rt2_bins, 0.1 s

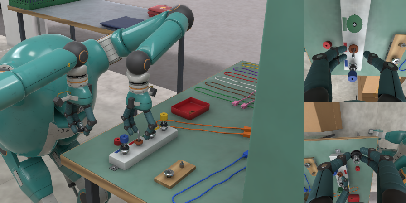R 351 -126 124, 1 1 -100, -100 -2 -1, 21, tips 0 -19 145, 12 19 146, -12 19 146. L 439 32 79, 1 0 -100, 100 2 1, 40, tips 0 29 145, 12 -28 146, -12 -28 146. Base. Camera 1192 -771 704, -59 68 -42, 75 66 0

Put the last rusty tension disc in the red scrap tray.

0 128 128 128 128 128 128 243 128 128 128 128 128 128 128 128 128 128 128 122 128 128 128 174 128 128 128 128 128 128 128 128 128 128 128 128
